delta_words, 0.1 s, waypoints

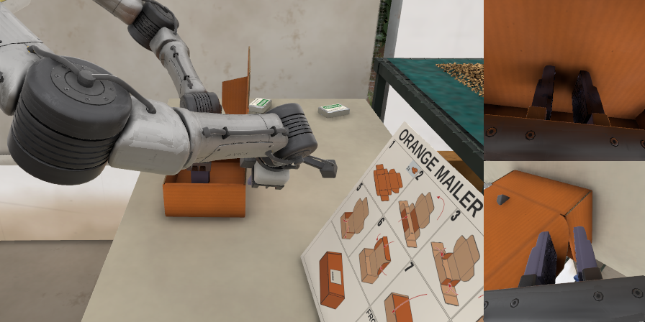R 34 402 741, -20 72 66, -1 67 -74, 24. L -92 523 924, -3 100 0, -1 0 -100, 23. Base. Camera 539, 0 46 89, 100 -1 0

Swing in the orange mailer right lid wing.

R left 8 near 2 tipaway 0 L right 2 down 14 near 2 tipleft 1 B500500500
